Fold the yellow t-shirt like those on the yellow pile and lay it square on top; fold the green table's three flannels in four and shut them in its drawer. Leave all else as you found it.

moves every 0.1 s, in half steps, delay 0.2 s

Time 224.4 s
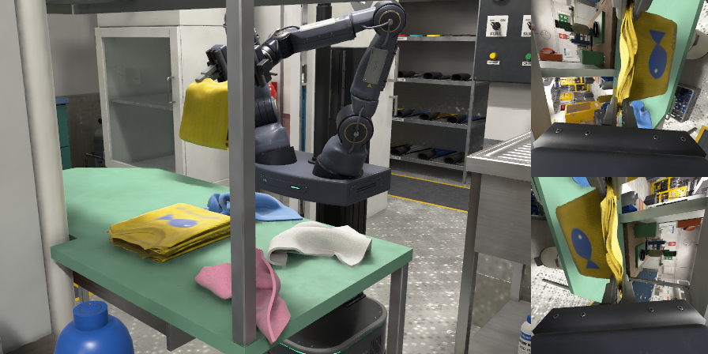C515 R451539644441546434469411466007e475494758 L476539621441547435531588535007e586494650

B522525501
B527531501
B532537501
B535541501
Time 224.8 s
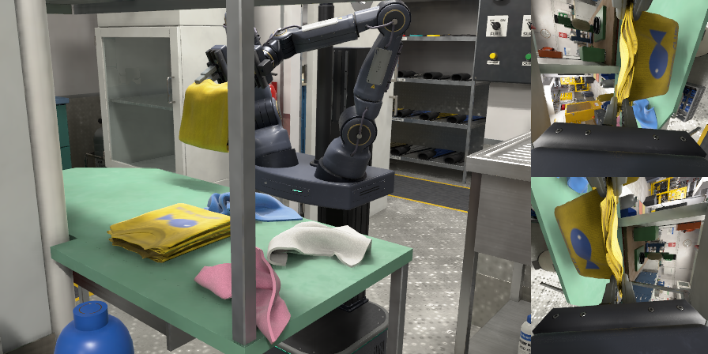C515 R452539630441546434469411466007e476494743 L477539607441547434531588535007e588494635

B539546501
B542548501
B545551501
R500500497 B544551501
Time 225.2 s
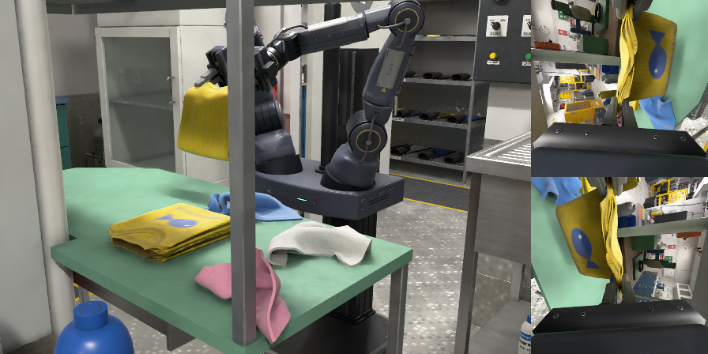C515 R455539604441546434469411466007e479494717 L480539581441547434531588535007e590494609

B544551501
B545552501
B543550501
B540546501
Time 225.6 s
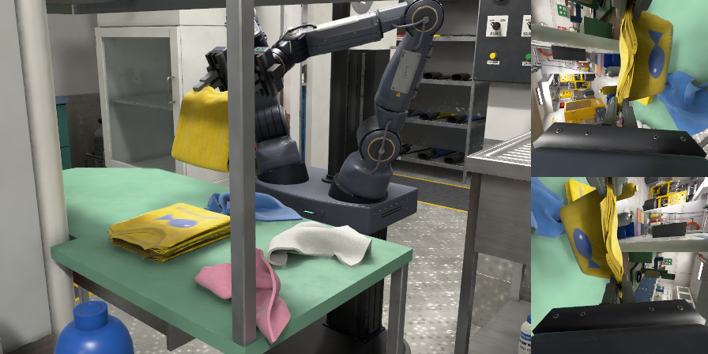C515 R458539573441546434469411465007e481494687 L484539551441547434531588535007e594494580

B538544501
B533538501
B529533501
B524527501
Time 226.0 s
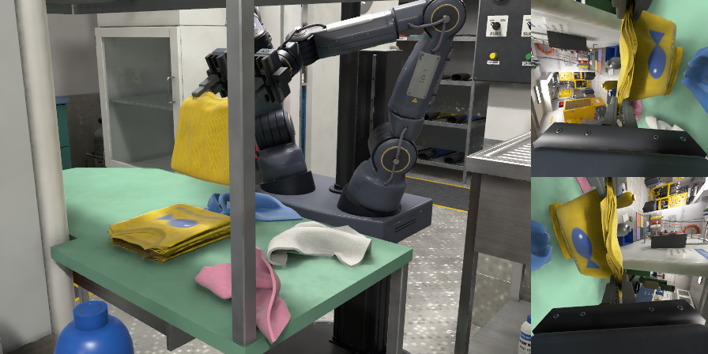C515 R461539547442546433469411465007e484494662 L487539525441547434531588535007e596494555

B518521500
B512514500
B506507500
hold
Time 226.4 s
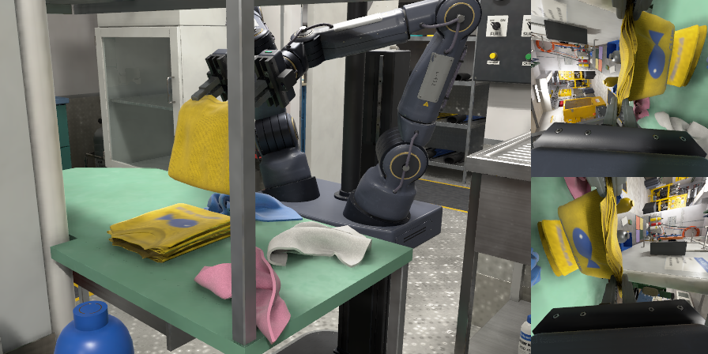C515 R462539535442546433469411465007e485494651 L488539513441547434531588535007e598494544

hold
hold
hold
hold
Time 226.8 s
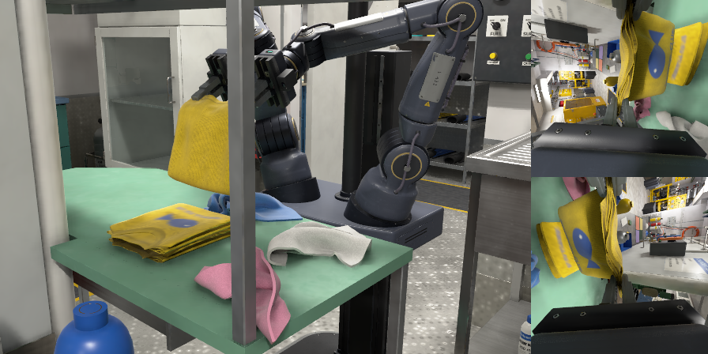C515 R462539534442546433469411465007e485494649 L488539512441547434531588535007e598494542

hold
hold
hold
hold
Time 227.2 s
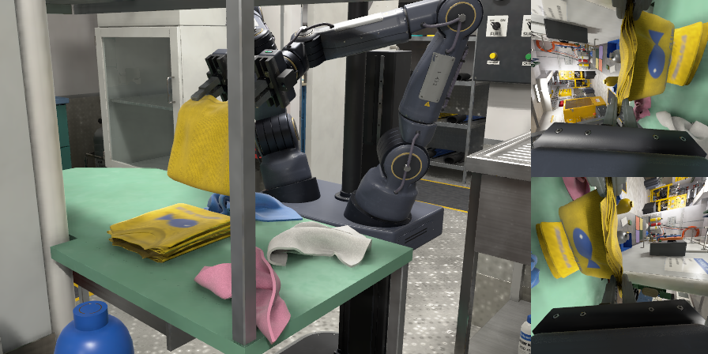C515 R462539534442546433469411465007e485494649 L488539512441547434531588535007e598494542

hold
hold
R503502508502500499500 L503502508
R505506514 L505506514502500499500
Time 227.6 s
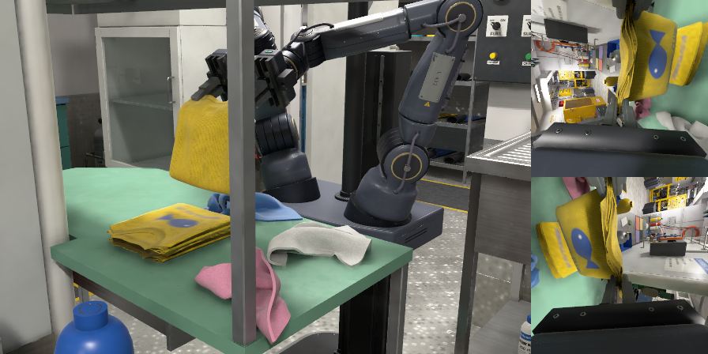C515 R462539534442546433469411465007e485494649 L488539512441547434531588535007e598494542

R509508521503500498500 L509508521503500498500
R511510527505500496500 L511510527505500496500
R513514533505500496500 L512514531505500496500
R512516536506500495500 L511516534504498495500
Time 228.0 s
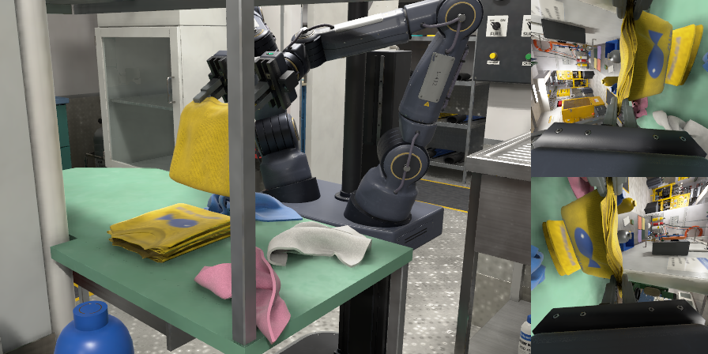C515 R464541538443549435468413463007e486495652 L489541516442549435532587537007e598494542

R511522534506500495500 L511522534505498494500
R509528528506500495500 L510528530506500495500
R505534516506500495500 L506532518505500496500
R498534504 L499534506503500498500
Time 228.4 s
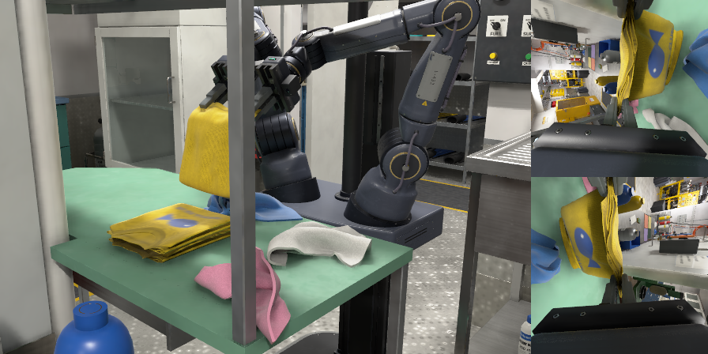C515 R466546545445554437465416459007e486496657 L492546523445554436535584541007e597493542

R490528490 L490530490503500498500
R481522479502498499500 L483522481
R475516471 L475516474
R470510468 L471510469
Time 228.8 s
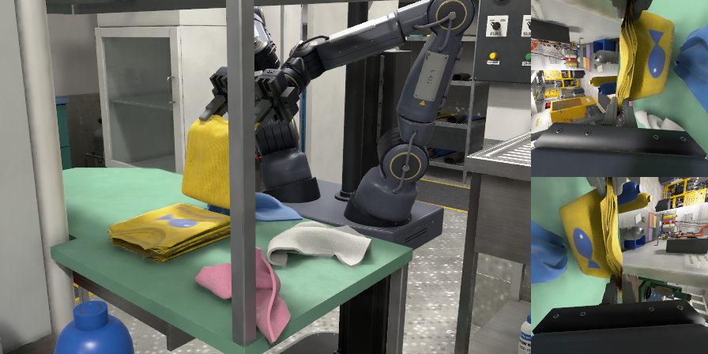C515 R464553544446556437464417457007e486495654 L490553522446556437537583542007e593492542

R468508469 L470508468
R471508469 L472508466500498500500
R470510468 L473512468
R472512466500498500500 L471512469
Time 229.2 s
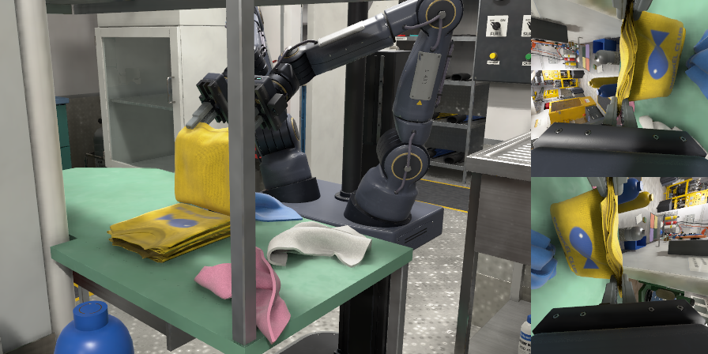C515 R457555536446556437463417457007e484494646 L483555514446556437537583543007e586492541

R473512468 L472512471500498500500
R476512473500498500500 L476512473502498499500
R481510479502498499500 L481512479
R484508482 L485510481
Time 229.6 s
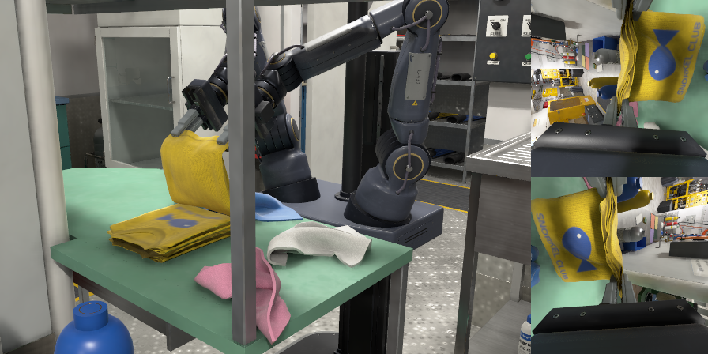C515 R451558530447557437464418456007e483493639 L477558508447557437536582543007e580492541

R487506487 L489506486
R491504489 L490504490
R496500495
R500500500
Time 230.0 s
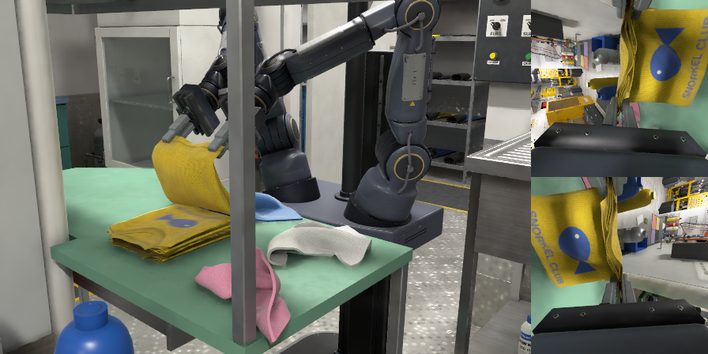C515 R447560526448558437463418456007e481493634 L473560504447557437537582544007e574492540

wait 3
R501498502
hold
hold
L503500500500498500500
hold
L501498502
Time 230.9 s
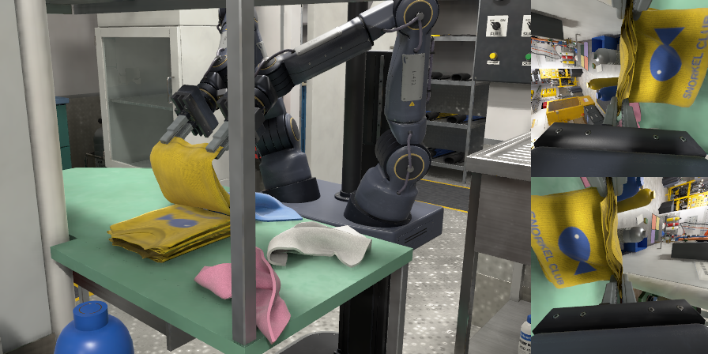C515 R447560526448557437463418456007e481493633 L473560504447557437537582544007e574492540

hold
hold
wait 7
R498504494502500499500 L498504494502500499500
R493510488503500498500 L493510488503500498500
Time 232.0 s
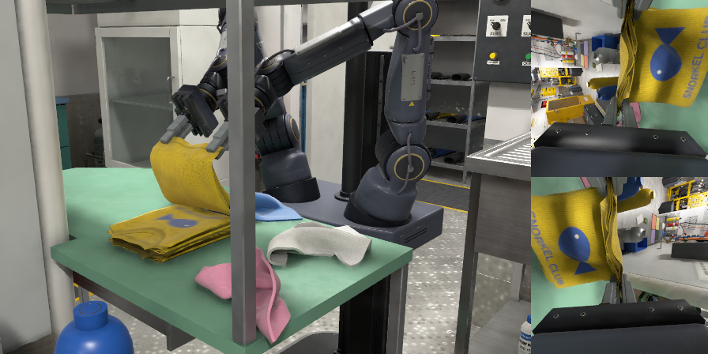C515 R447560526448557437463418456007e481493633 L473560504448557437536582544007e574492540

R488516481504500495500 L488518481505500496500
R486520478505500494500 L486522478506500495500
R484526472506500495500 L484524472508500494500
R481530469508500494500 L480528467510500493500
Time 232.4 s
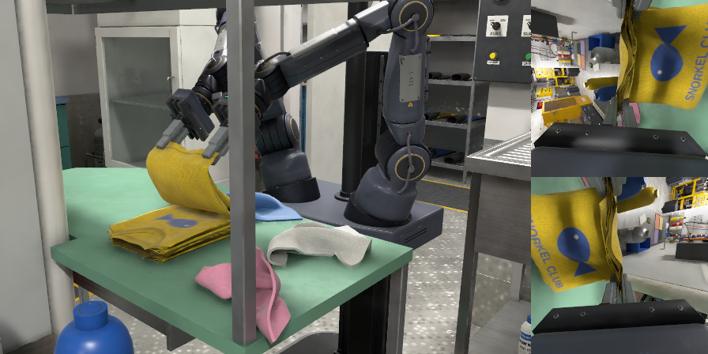C515 R444564522450561439461421453007e479494628 L470564500450561439539579547007e570493538

R478532469511498491500 L480532467511500491500
R478532469514498489500 L480534470513500490500
R481532472516500488500 L479534473516500488500
R482532476517500487500 L482532476517500487500
